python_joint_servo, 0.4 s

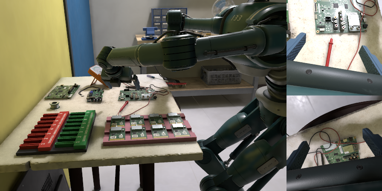R joints 90 43 -80 129 -84 98 -93, 328 -130 863, 0 0 -100, 0 100 0, 110. L joints 87 26 -98 70 -47 60 -72, 535 11 810, -14 -69 -71, -98 18 1, 110. Torso joints 251. Base. Camera 378 985 1116, 7 -94 -33, -100 -7 -2
right.servo_j([1.572, 0.749, -1.402, 2.254, -1.462, 1.702, -1.628])
right.gripper.move(0.110)
left.servo_j([1.513, 0.453, -1.704, 1.221, -0.813, 1.049, -1.252])
left.gripper.move(0.110)
torso.move(0.251)
base.move(0.000, 0.000, 0.000)

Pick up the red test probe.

right.servo_j([1.547, 0.839, -1.396, 2.201, -1.557, 1.648, -1.559])
right.gripper.move(0.060)
left.servo_j([1.482, 0.446, -1.709, 1.211, -0.824, 1.023, -1.264])
left.gripper.move(0.059)
